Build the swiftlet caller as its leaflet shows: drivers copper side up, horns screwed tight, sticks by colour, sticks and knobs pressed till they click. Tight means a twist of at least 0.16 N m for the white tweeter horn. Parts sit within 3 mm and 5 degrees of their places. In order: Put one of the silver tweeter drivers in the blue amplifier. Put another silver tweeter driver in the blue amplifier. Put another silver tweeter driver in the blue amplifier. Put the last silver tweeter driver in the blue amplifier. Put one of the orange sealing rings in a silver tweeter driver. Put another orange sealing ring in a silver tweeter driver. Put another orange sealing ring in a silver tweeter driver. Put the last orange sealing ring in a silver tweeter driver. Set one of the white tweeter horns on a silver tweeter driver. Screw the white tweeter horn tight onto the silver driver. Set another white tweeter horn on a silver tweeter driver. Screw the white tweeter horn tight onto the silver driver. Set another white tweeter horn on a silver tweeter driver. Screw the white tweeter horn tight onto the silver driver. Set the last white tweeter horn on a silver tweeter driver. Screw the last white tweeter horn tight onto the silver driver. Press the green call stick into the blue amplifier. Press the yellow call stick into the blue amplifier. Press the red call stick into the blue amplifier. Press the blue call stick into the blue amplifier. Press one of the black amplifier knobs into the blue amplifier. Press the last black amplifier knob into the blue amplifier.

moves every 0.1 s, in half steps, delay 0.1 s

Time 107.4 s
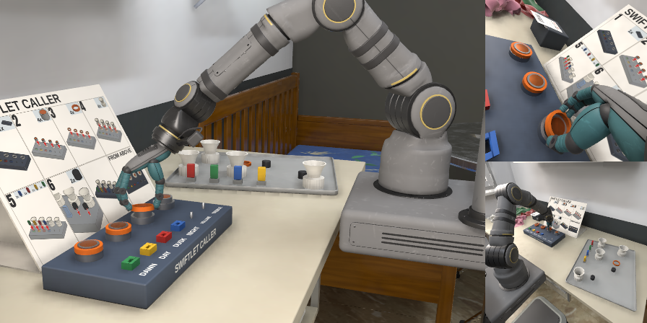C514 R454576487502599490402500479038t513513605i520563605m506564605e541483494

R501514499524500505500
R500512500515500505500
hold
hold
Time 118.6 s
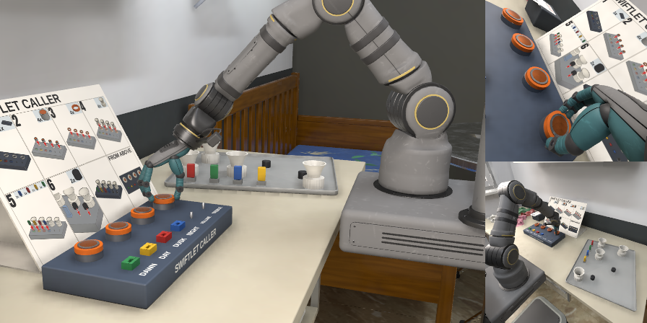C514 R460578508499600496402498480038t512511604i520562606m506562605e543481501

R501500501
hold
hold
Rt501504500i500498500m500499500
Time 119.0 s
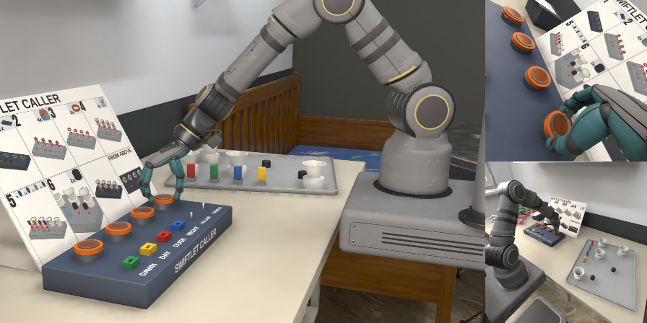C514 R460578508499600497402498480038t512511604i520562606m506562605e543480501

R501502501t500499500i500499500m500499500
Ri500501500m500501500e497502491
R501500501t500498500i500502500m500502500
R500498500t500498500i500502500m500502500
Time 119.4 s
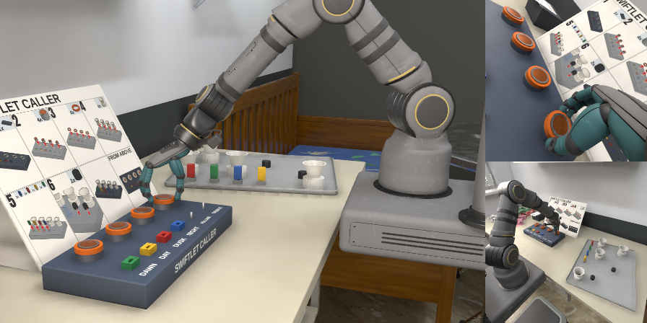C514 R461578508499600497402498480041t513510604i520563606m506564605e543480501

R500490503t500497500i500503500m500503500
R500470508t500493500i500510500m500509500
R501448521501502499500t500499500i500504500m500503500
R501436559501506499500t500496500i500507499m500507500
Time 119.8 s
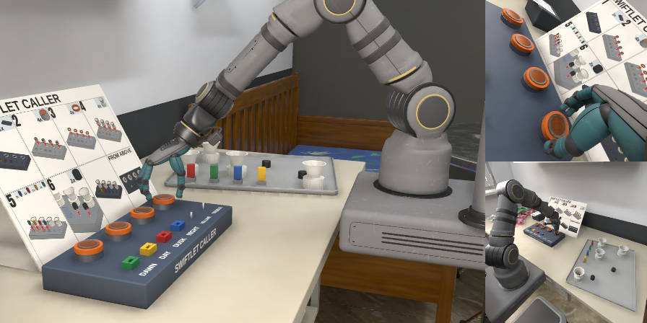C514 R461576508499600497402498480052t512505604i520570606m506570605e543480500

R502438599501510499500t500492500i500510499m499510500
R504452636501514499500i500511500m499511500
R504466652501516499500
R504478660503516497500m500503500
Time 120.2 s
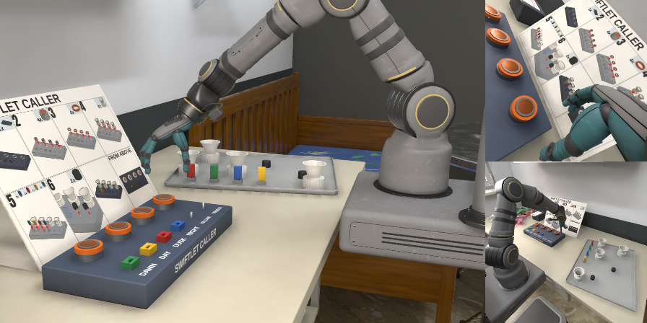C514 R461566524499600498401499485069t512498604i520580605m505580605e546478502

R504486660504518499500e472526543
R504488660503518500500e469532546
R504490660503518500500
R505490662503516500500
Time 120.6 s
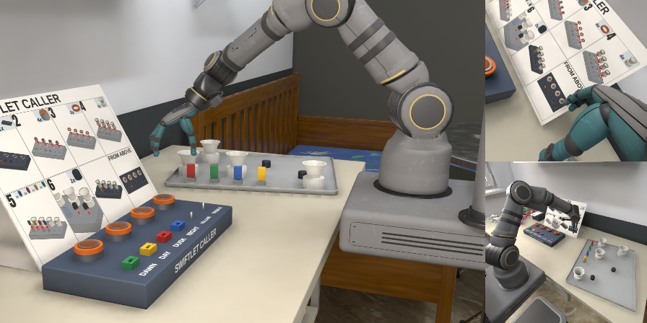C514 R462564551500600499400500495072t512497604i520582606m505581605e542481509

R505492662501516499500
R505494662500516500500
R504498660500518500500
R504508654501516501500
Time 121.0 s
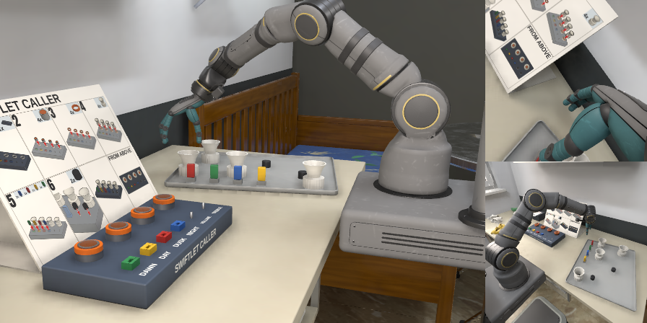C514 R463562578501600499400501505072t512497604i520582606m505581605e537490521

R503520642501516501500
R503534609501512501500
R503542574
R501534537501504501500
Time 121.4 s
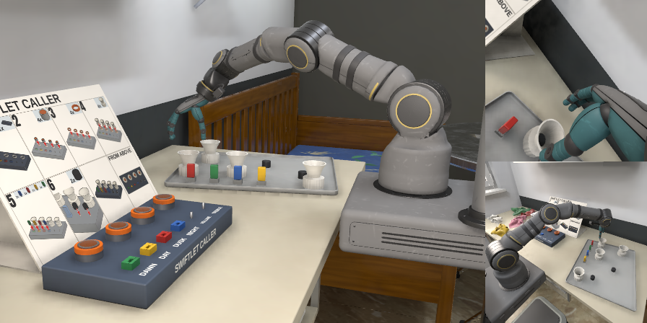C514 R464566600501600499401501513072t512497604i520581606m505581605e536504536

hold
R498506504
hold
hold
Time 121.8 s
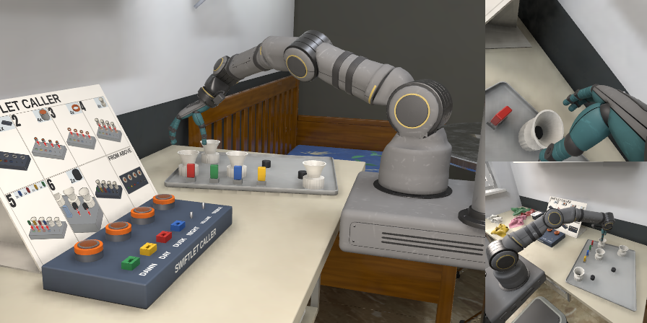C514 R464569603501600500401501514072t512497604i520581606m505581605e536509540

hold
R500510500
R500522500
R500532500
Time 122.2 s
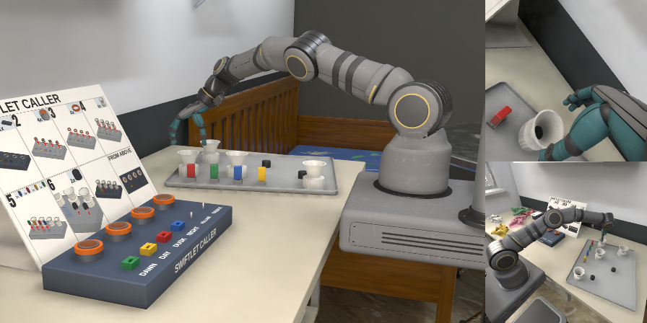C514 R464570603500600500401500514072t512497604i520581606m505581605e536509540

R500534500t500503500i500498500m500498500
R500528500t500505500i500496500m500495500
R500522500t500505500
R500512500t500505500i500497500m500495500
